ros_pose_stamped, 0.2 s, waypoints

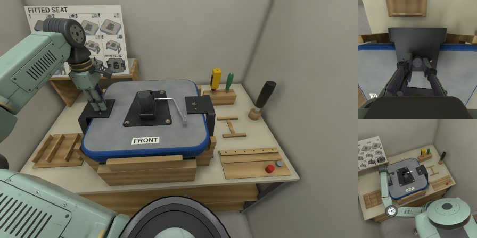R 688 269 955, -1 1 -100, 100 -1 -1, 23. Base. Head -4 47. Camera 235 -6 1329, 68 -5 -73, -7 -100 0
pose: {position: {x: 0.6880, y: 0.2686, z: 0.9554}, orientation: {x: -0.711, y: -0.704, z: 0.001, w: 0.005}}
gripper: {position: 0.0233}
base: {forward: 0.0000, left: 0.0000, turn_left: 0.000}
head: {pan: -0.069, tilt: 0.820}

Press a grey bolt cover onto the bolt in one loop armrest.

pose: {position: {x: 0.6880, y: 0.2686, z: 0.9544}, orientation: {x: -0.711, y: -0.704, z: 0.001, w: 0.005}}
gripper: {position: 0.0386}
base: {forward: 0.0001, left: 0.0000, turn_left: 0.000}
